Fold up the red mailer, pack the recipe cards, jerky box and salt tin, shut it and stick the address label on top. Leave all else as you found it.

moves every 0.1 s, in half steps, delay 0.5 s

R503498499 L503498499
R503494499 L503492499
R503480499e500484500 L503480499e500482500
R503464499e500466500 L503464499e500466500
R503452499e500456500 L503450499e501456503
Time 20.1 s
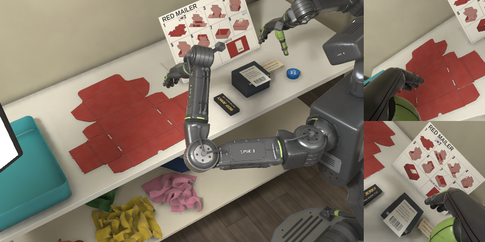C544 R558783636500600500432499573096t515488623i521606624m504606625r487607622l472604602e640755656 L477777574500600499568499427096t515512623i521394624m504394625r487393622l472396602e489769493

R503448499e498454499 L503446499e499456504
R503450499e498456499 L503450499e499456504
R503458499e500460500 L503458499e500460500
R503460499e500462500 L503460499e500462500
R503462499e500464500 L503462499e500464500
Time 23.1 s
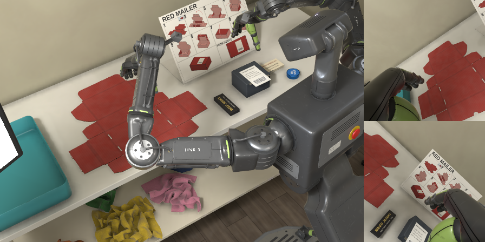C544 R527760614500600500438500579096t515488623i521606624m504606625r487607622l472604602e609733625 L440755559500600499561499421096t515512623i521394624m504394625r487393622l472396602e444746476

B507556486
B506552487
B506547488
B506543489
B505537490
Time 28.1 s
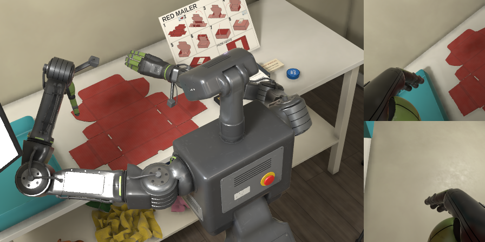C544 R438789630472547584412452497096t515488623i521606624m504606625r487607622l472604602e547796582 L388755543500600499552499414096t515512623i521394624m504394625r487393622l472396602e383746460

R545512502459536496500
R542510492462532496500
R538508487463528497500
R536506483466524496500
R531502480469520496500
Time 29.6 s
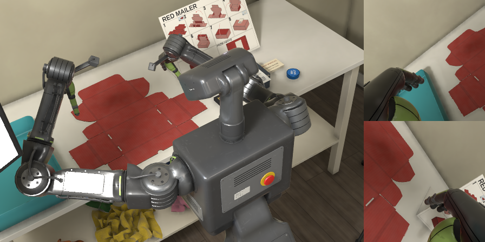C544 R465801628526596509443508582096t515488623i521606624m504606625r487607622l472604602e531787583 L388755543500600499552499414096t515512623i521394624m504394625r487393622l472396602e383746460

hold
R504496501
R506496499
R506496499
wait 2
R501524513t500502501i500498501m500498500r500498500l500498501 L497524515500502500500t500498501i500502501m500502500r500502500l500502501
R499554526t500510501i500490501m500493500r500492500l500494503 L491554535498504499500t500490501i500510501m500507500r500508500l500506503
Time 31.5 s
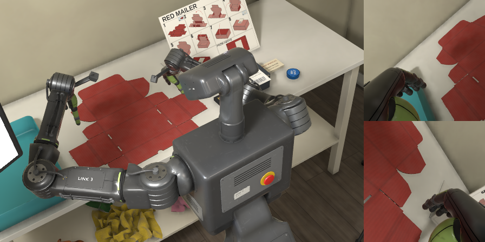C544 R463830643527596507444510582081t515499624i521594626m504596625r488595622l472597606e529793580 L380789563503600494545494411081t515501624i521406626m504404625r488404622l472405607e383759472

Ri500505499 L485596536502502501500l500501500
L489578524
L493554514
L498528506
hold
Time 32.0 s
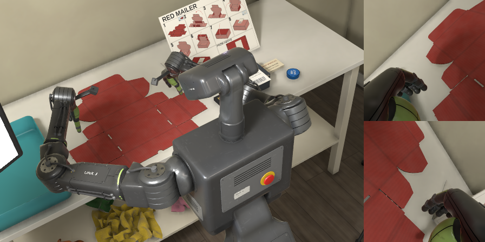C544 R463832644526596507444509582069t515508625i521591626m504593626r488595622l472596607e529792579 L374816578504600492542491410069t515492625i521409626m504407626r488405622l472404606e388770485

hold
hold
hold
hold
R501498498 L503494499
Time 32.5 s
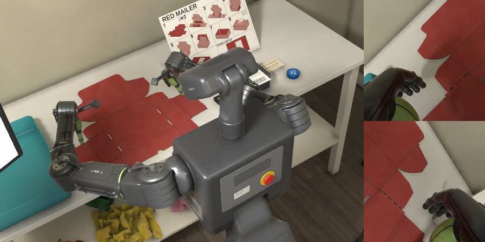C544 R463832644526596507444509582079t515500624i521594626m504594626r488595622l472596607e529793580 L371833583504600492541491409080t515501624i521406625m504406626r488405622l472405606e392776490

hold
R501498498 L504494498
hold
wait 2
R501516498 L503516499
R502536497 L504536498
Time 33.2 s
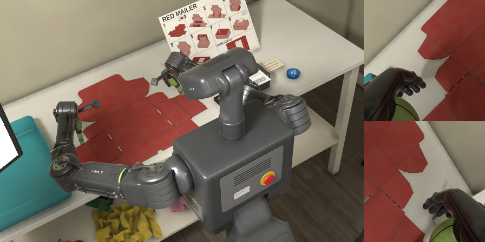C544 R463832644526596507444509582079t515500624i521594626m504594626r488595622l472596607e529792579 L371832583504600492541492409080t515501624i521406625m504406626r488405622l472405606e392776489

R502542497 L502542497
R503534499 L502534497
R503524499 L502524497
R504516498 L502516497
R502514497 L503512499
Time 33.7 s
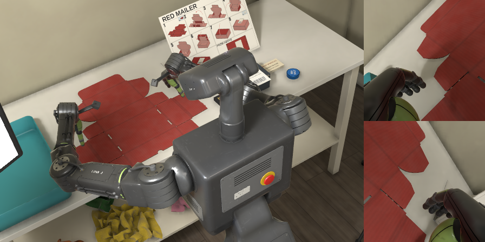C544 R463836644526596507444509582079t515500624i521594625m504594626r488595622l472596607e528794579 L372836583504600492541491409080t515501624i521406625m504406626r488405622l472405606e392778490

R501512498 L503510499
R501506498
hold
R504498498
hold
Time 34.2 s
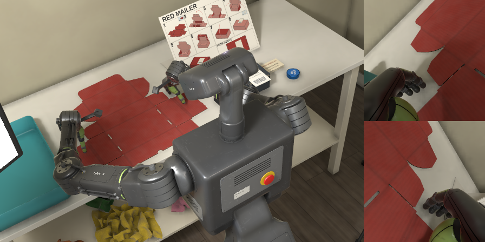C544 R463843644526596507444509582079t515500624i521594625m504594626r488595622l472596607e528796577 L372843583504600492541491409080t515501624i521406625m504406626r488405622l472405606e394781490

L503498499
hold
hold
Ri501500500
R504498498
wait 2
R503504499i500499500 L502502497
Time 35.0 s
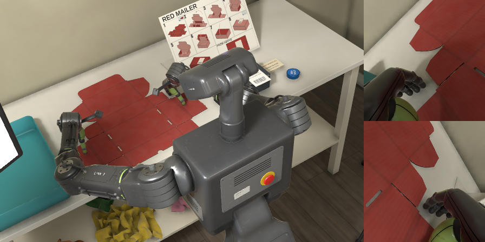C544 R463844644526596507444509582079t515500624i521595625m504594626r488595622l472596607e528796577 L372844583504600492541492409080t515501624i521406625m504406626r488405622l472405606e394781490

R503510499 L501508498e503496509
R504510498 L503506499e503496509
hold
L503498499
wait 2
L503504499
L503508499
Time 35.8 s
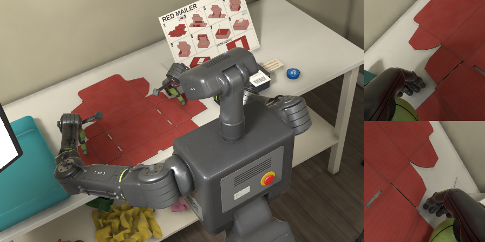C544 R462845644525596508444508582079t515500624i520594625m504594626r488595622l472596607e528796577 L372846583504600492541492409080t515501624i521406625m504406626r488405622l472405606e394781491

L503506499
Ri502501500
hold
Lm500498500
hold
hold
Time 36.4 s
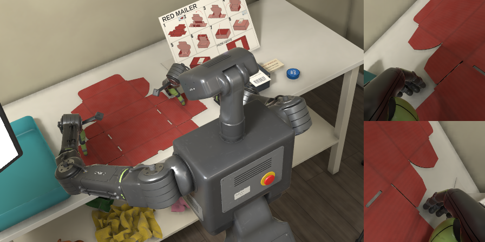C544 R462845644525596509444507582079t515500624i520594625m504594626r488595622l472596607e528796577 L372846583503600493541492409079t515501624i521406625m504407625r488405622l472405606e394781491

R503508488i501501501 L516504494
R503508478 L531506490
R500508476i502499501 L536506490m500499501
R499506477 L533506494
R507506478i503495501 L528506490m501501501
R521506476i503494501 L527506485m502502501
R533506469497502498500i502493501 L532506478496502499500m502504501
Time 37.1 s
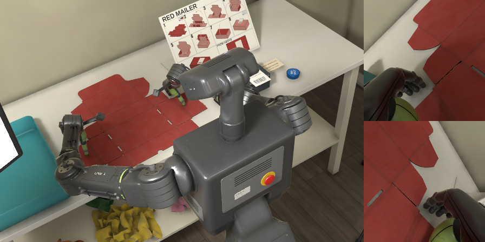C544 R463845642525596509444507583081t515500624i520598625m504594626r488595622l472596607e529798576 L374847582503600493541493409081t515501624i521406625m503404625r488405622l472405606e393782489

R541506465i502492501 L540506474496504499500i501500500m501505501
R546506461497502498500i502492501 L545506470497506498500m501506501
R550508459497504498500i502492501 L546506468i502500500m501506501
R551508457i501493500 L546506468497506498500m501506500
R549508456495502497500e551516493 L546506468
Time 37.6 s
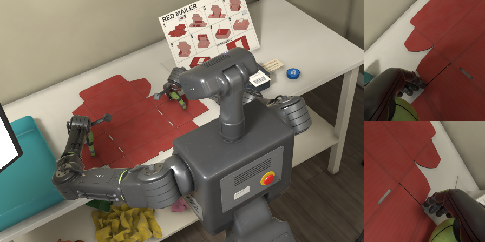C544 R465845636525596509445507583081t515500624i521598625m504594626r488595622l472596607e534802575 L381847580502600494541493409082t515501624i520405625m504401625r488405622l472405606e392782486

R547508459495504497500 L544506472497504498500i502501500m500504500
R542506463 L540506474497504498500
R537506467i501496501 L536506476497504498500m500502501
R528506473497502498500 L529506479497504498500
R518506484i501497501 L519506486
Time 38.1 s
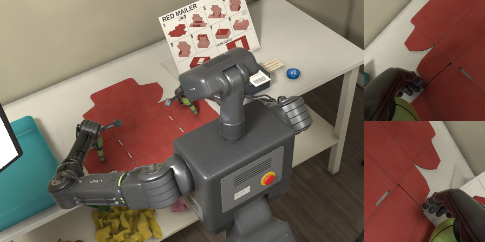C544 R477845627525596508447506585078t515500624i521593625m504594626r488595622l472596607e549809573 L391847573502600493538493408080t515501624i520405625m505407625r488405622l472405606e390783478

Lm500502501
hold
Li501501501
Ri501497501 Lm500502500 B499500500
Lm500501500 B490501500
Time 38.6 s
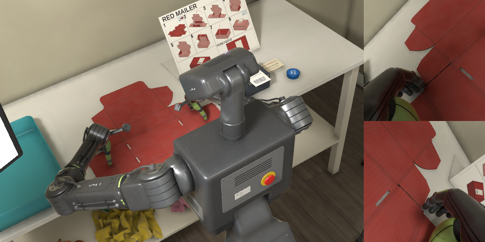C544 R485845620525596508449506586079t515500624i521593625m504594626r488595622l472596607e557811571 L398846568502600493536493407080t515501624i521406625m504406625r488405622l472405606e389784475

Li501500500 B476502501
B464503501
R508506484i502492501 B460503502
Ri502492501 Lm501504501 B466503501
Li501502500m501503501 B481502501
Lm500501500
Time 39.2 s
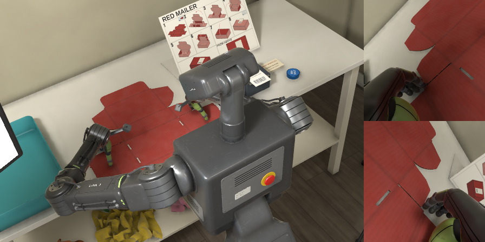C544 R486845619525596508449507586080t515500624i521597625m504594626r488595622l472596607e559811567 L398847567502600494536493407081t515501624i521405626m504404625r488405622l472405606e391784470

Lm499498499
Ri501501500 Lm499496500
Ri501508500 Li500497500m499494500
R505508496497500498500i501512500 Lm500495500
Ri501514499 Li500494499
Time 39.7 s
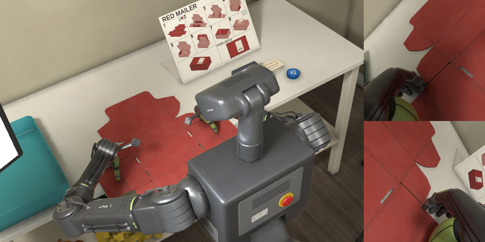C544 R494844602526596508449507586078t515500624i522591626m504594626r488595622l472596607e565811555 L407846549503600493536493407079t515501624i522406626m505408626r488405622l472405606e398784458

Ri501515499 Li500495499
Ri501514498 Li500495499m500497501
Ri502512498
R502500501500500500500i502509498 L502498501500500500500i500498500
R500498500
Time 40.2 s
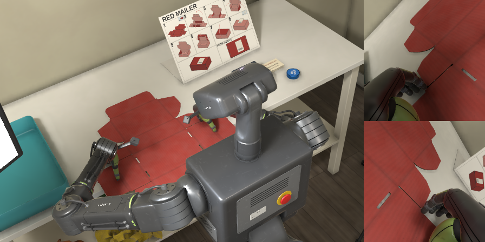C544 R493844603525596507448507585074t515500624i521585626m504594626r488595622l472596607e564811555 L406847551503600493536493407079t515501624i521409626m504406625r488405622l472405606e397784458

Ri502504499
Ri502501500 L502500497i500501500
Ri501500500
R505494506i501498501 L492496497
R512486518i501497501 L479486495i500501500
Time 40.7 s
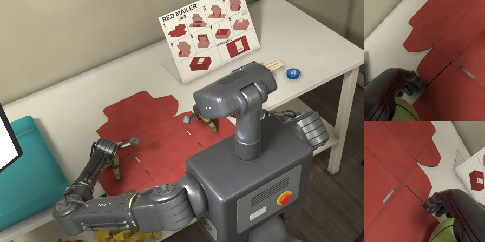C544 R493844604525596507448507585082t515500624i521599625m504595626r488595622l472596607e565811555 L406846551502600494536493407081t515501624i521404625m504405625r488405622l472405606e397784458

R513468521i500496501 L479468495
R508448510501498503500i499496500 L491450496m500502499
R496446509503484514500 L513450502
R485456521507464529500 L542462509502504501500m500502500
R479470531509448540500 L570480518503506502500
R474482538510440546500 L591494526504506501500
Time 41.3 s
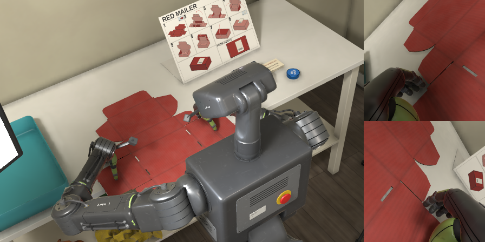C544 R494843606526596507449508585081t515500624i522598625m504594626r488595622l472596607e565810557 L403845551503600493536492407082t515501624i521405625m504403626r488405622l472405606e396782457

R474488538512442547500 L596504526504508501500e520516545
R476490535511450544500 L585506524503508502500e521514543
R477490533509454540500 L577504521503506502500e522514542
R479490534509456537500 L577504519504506501500
R482492534507460536500 L574504519504506501500
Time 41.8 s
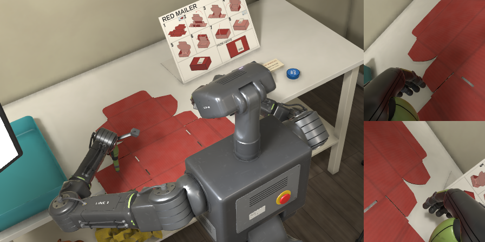C544 R489832612500599515426490566079t515500624i521595625m504594626r488595622l472596607e575807558 L412836554502600495534495406081t515501624i521405625m504405625r488405622l472405606e397782462

R479494531508462534500 L576504520504506501500
R480506525509464530500 L574504519504506501500
R483516518508472524500 L566506516
R490528508504484515500 L542514509502502501500
R496530499 L521520505
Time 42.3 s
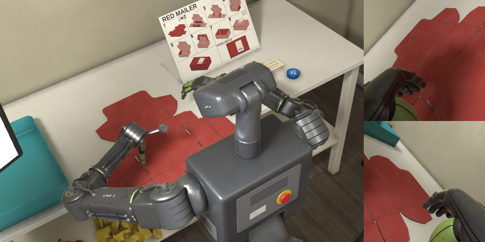C544 R481830622458590512414456526079t515500624i521595625m504594626r488595622l472596607e575805560 L435838561500600498528498404081t515501624i521405625m504405625r488405622l472405606e404786473

R499518497 L507522500e505506503
L504522498
L499524497
L499522497
L498512499
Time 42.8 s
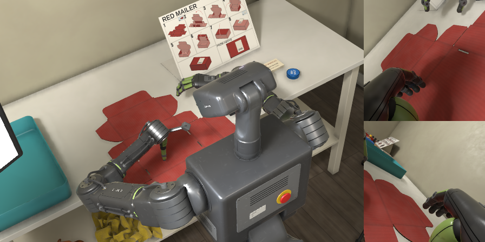C544 R476834627437578503422437503079t515500624i521595625m504594626r488595622l472596607e558803562 L450841566499600501524501403081t515501624i521405625m504405625r488405622l472405606e410791481

hold
hold
R499498497 Lt501499501
hold
R498498496 Lt501498501
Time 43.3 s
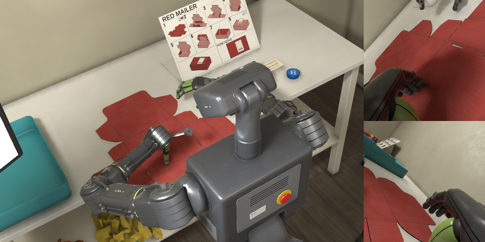C544 R476835627437578503422437503079t515500624i521595625m504594626r488595622l472596607e558803562 L451847567499600501524501403081t515501624i521405625m504406625r488405622l472405606e411793480

R498498496
R498496496 Lt501498500
Lm500499500
R499498497
hold
L502504494505500503500
L506504492513500509500t501497500
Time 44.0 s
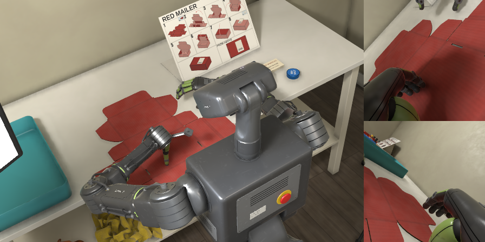C544 R476835627438578503422437503079t515500624i521595625m504594626r488595622l472596607e558803562 L451847567499600501524501403081t515501625i521405625m504406625r488405622l472405606e411793480

L507504490523500513500
L505504489528500516500
L505504489528500516500m501499500
L506504492523500516500
R495500494 L505504493517500511500t503497501m501500500
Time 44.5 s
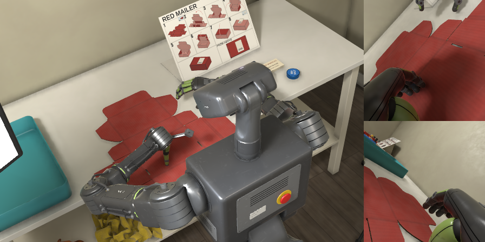C544 R476835627438578503422437503079t515500624i521595625m504594626r488595622l472596607e558803562 L451846566496600505524506403081t514501624i521405625m504405625r488405622l472405606e411794479

R485502487 L502504497510500507500
R478504483 L499504497
R477502484
R477502484 Lm500501501
R478504483 Lt504497501
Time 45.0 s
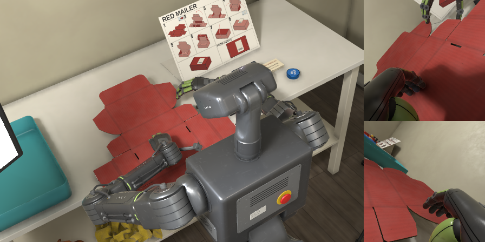C544 R475835626438578503422437503079t515500624i521595625m504594626r488595622l472596607e558803561 L452846565483595526521529407081t514501624i521405625m504405625r488405622l472405606e412800475

R484502484 L498504499497500498500e498494503
R491496492 L497506501490498493500e497488508
R493492493t502501500 L495506504483498489500
R494490491t503502501 L497508505479500485500t504497500
R494492491t504502501 L495508504477500484500m499501500
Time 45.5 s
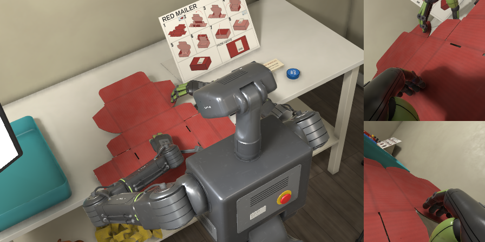C544 R469837622438578503422438503080t514500624i521595625m504594626r488595622l472596607e556806559 L452846565482594527520531407081t514501624i521405625m504405625r488405622l472405606e413800474

R494492491 L496510502477500484500t505496500
R495490494t504502500 L496510502480500486500
R496490495 L497508501485498490500
R498492496 L500508500487498494500
R499494497 L500508500486498495500
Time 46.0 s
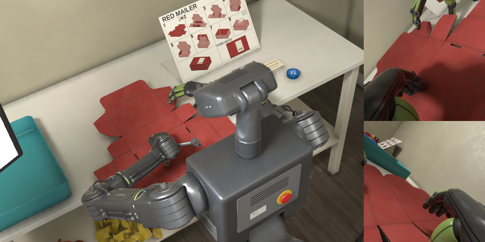C544 R468836621438578503422438503081t513499624i521595625m504594626r488595622l472596607e556806559 L452846566492599512523514404081t514501624i521405625m504405625r488405622l472405606e412796478

R490484490501494496500 L499506497483500496500e505486518
R473466479500488490500t500500501 L499508497482500495500t498501500
R455460470498488484500 L501510496486500495500t497503500
R444468464500494483500t499501500 L500512493m501499501
R438484463500498483500 L500512493494500498500t498501500
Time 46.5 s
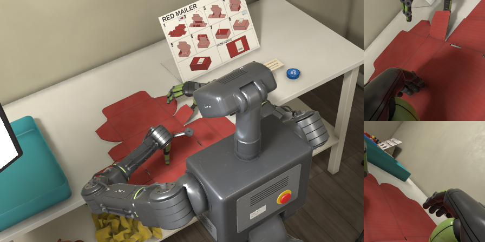C544 R467834620438578503422437503079t517500624i521595625m504594626r488595622l472596607e557807559 L452847567500600498524498403078t518499624i521405625m503406625r488405622l472405606e412793482

R437500462500500486500 Lt499500500i501500501m501499502
R440520464500500486500t500502500 Li500501501
R447536468501500488500 Lm501498502
R459546475501500491500
R472546484500500493500
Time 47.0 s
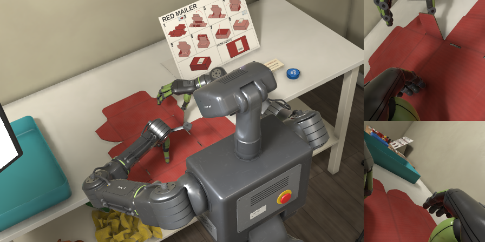C544 R456828612448586499414448498081t515498624i521595625m504594626r488595622l472596607e552802562 L452846567502600492524492403080t516501624i521405625m503407624r488405622l472405606e413790484

R487532491 Lm501497502
Li500500499
R507490500t501503501e512498508 Lm502497501
R515464506
R531436519501506503500
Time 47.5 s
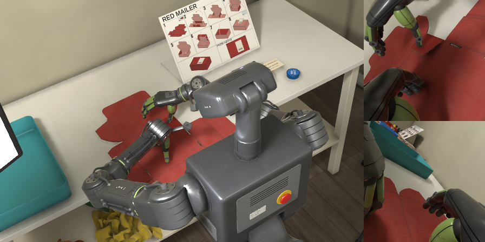C544 R443838605458591499409458497080t515499624i521595625m504594626r488595622l472596607e541801559 L451846567502600492524492403079t515501624i521406626m504407625r488405622l472405606e413790484

R545426526501512506500t501500500 Lm501496501
R547434527500516507500t500499500
R537450523499518509500t500498500 Lm501495502
R521468515500514507500
R508486506 Lm501495502
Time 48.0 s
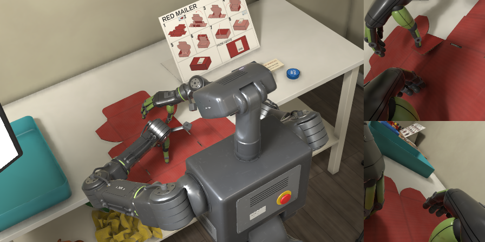C544 R446831606458591500409458499078t515501625i521595625m504594626r488595622l472596607e545800562 L451846567502600492524492403079t515501624i521406625m505407625r488405622l472405606e413791484

R502496501500502500500
hold
hold
hold
Lm501494501
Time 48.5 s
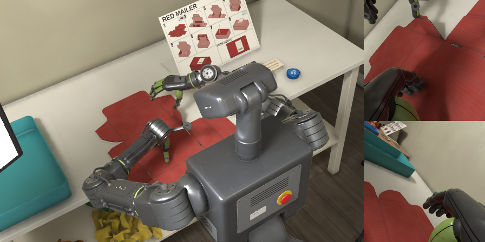C544 R453820612453588505412453510080t515499625i521595625m504594626r488595622l472596607e555800564 L451846567502600492524492403079t515501624i521406625m504407625r488405622l472405606e413790484

hold
hold
R500500500 Lm500493501
hold
hold
R521500473502504501500 L497492493494510498500
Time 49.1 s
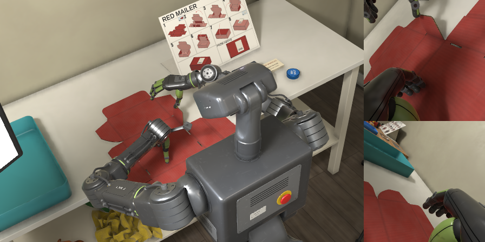C544 R453820612453588506412453510080t515499625i521595625m504594626r488595622l472596607e556800564 L451846567502600492524492403079t515501624i521406625m504407625r488405622l472405606e413790484

R542504446501510503500 L493474495496522499500
R560506422499516504500 L484476502501546498500
R566502410501518506500 L478490504504566498500m500504499
R567502405501516506500 L469498506506574499500m500505499
R562504409501514506500 L471502507507574497500e485470497
R564506410501516506500 L473504508507570497500m500502500e494478505
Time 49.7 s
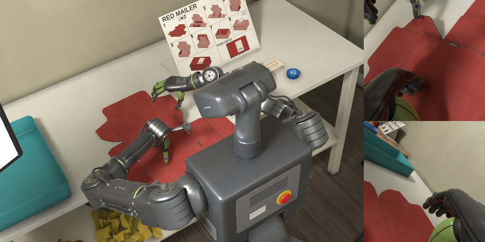C544 R458821607453588508413452513080t515499625i521595625m504594626r488595622l472596607e564804562 L451844567501600490516490402082t515501624i521406625m504400626r488405622l472405606e411789484

R566508407501518506500 L473504508508564498500m500501500
R568510404501518506500 L479508505506554499500
R568512404502518504500 L486512503506542499500
R559526402501518506500 L492518502503526499500
R546544403503518507500 L496524499
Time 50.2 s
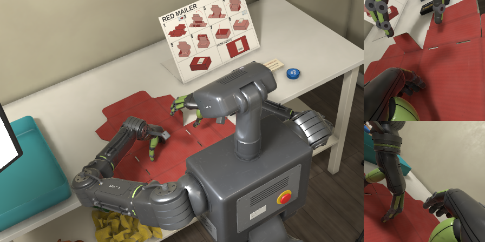C544 R476822584450585517419447526080t515499625i521595625m504594626r488595622l472596607e589813547 L444843569498600495453495412080t515501624i521406625m504405625r488405622l472405606e407782481

R531558412504516508500 L498520499
R513566427505512506500 L496518495499500502500
R488568453503508502500
R464562478 Lm499498501
R454548503
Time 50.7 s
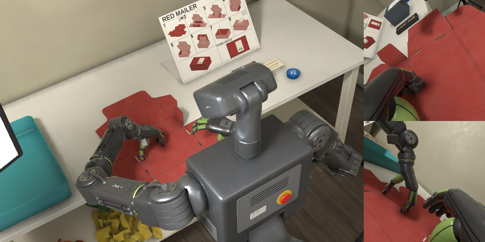C544 R493828558448581527428442538080t515499625i521595625m504594626r488595622l472596607e605822513 L440847571499600500428499431079t515501624i521406625m504407625r488405622l472405606e410786484

R455530523 Lm499497501
R462514535
R470504537 Lm499497502
R481498528 Lm499496502
hold
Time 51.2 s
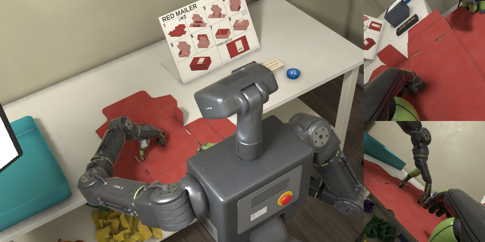C544 R489844548448579532432438541080t515499625i521595625m504594626r488595622l472596607e599827490 L441847571499600501428500431079t515501624i521406625m504407625r488405622l472405606e410786484

hold
R499472504 Lm499495501
R496446509 L498520496t499501500
R489434517498500496500 Lm499495501
R481434524495498494500t499503500
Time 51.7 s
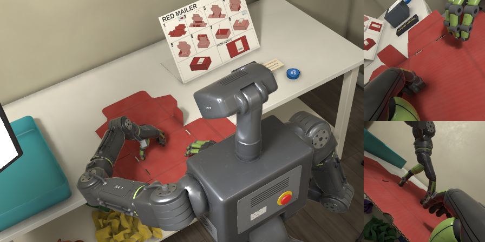C544 R482846555448579532432439541080t515499625i521595625m504594626r488595622l472596607e592830498 L440847571499600501428500431079t515501624i521406625m504407625r488405622l472405606e410786484

R471438536492496490500t499505500 Lm499496501
R464450546492494487500t499507500
R459466557493494486500t499509501 Lt499500500m500495501
R454484563493498486500t499508501
R454500568492508487500t499508501 Lm501496501
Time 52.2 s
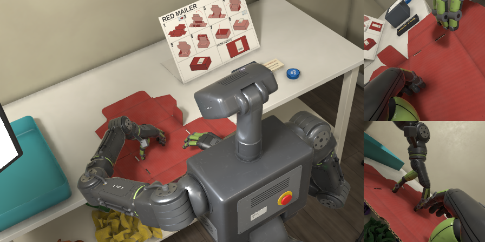C544 R480834558450581530431441542085t516494624i521595625m504594626r488595622l472596607e588831505 L441846571499600501428500431080t515501624i521406625m504406625r488405622l472405606e410786484

R458518566491516489500t499509501
R467532555494516491500t499509501
R475536544497514493500t500508501 Lm501497501
R486524524 L498520492t498501499
R497508505500500500500 Lm502497501
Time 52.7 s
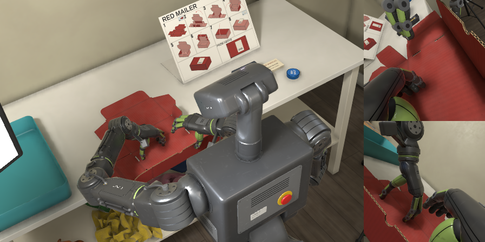C544 R470827572460589524424454545083t515496624i521595625m504594626r488595622l472596607e572830527 L440847571499600502428500431080t515500625i521406625m503405625r488405622l472405606e410786484

R513494485502478501500 Lm502498501
R528480466502454504500t501508501 Lt498502500m502499501
R547474452502438504500
R562478448501432503500e613440558 Lm502499501
R574492459501438503500t498500500e607436542 Lt497502500m502499501
